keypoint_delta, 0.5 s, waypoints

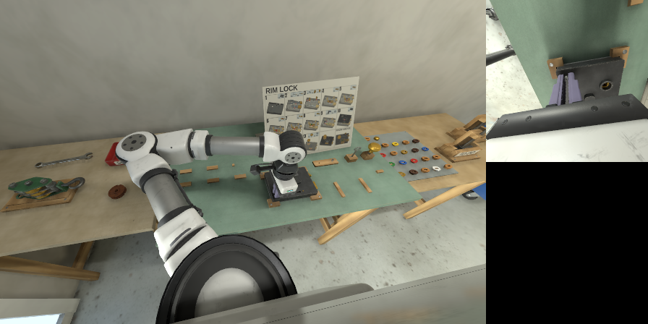R 120 507 286, 1 100 0, -22 0 97, 7. Base. Head -10 50. Camera 549, 0 76 64, 100 0 0

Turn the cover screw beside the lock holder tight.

R500500501503500486496500515 B500500500 E500500
